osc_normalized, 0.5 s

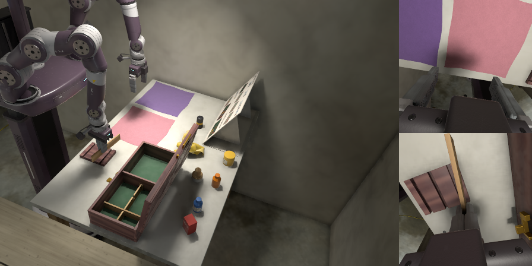R 326 -102 97, 1 1 -100, 99 -15 1, 5. L 302 270 210, 1 0 -100, -1 -100 0, 94. Base. Camera 958 -878 1060, -19 73 -66, 93 34 11

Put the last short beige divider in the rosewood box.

[0.198, -0.184, 0.167, 0.004, -0.001, -0.530, 1.00, 0.000, 0.000, 0.000, 0.000, 0.000, 0.000, -1.00, 0.000, 0.000, 0.000]
